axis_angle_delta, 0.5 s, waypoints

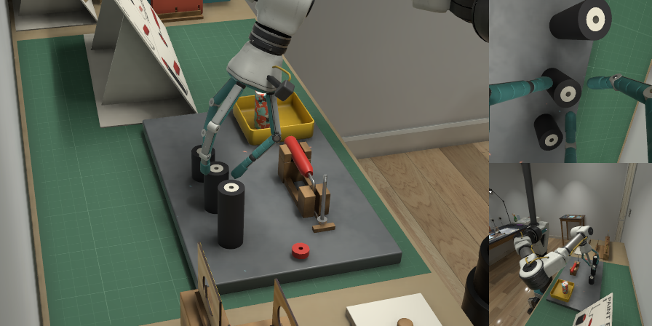R 552 -90 107, 39 9 -91, 88 -33 35, 51, tips 0 -33 199, 27 15 198, -27 16 198. Camera 825 937 831, -25 -79 -56, -96 28 2

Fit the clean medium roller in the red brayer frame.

position: 0.0 0.0 -2.7; rotation: 0.20 -0.21 0.96 0.1; gripper: 5.7; thumb: 0.0 -0.2 0.1; index: 0.3 0.2 0.1; middle: -0.3 0.2 0.1
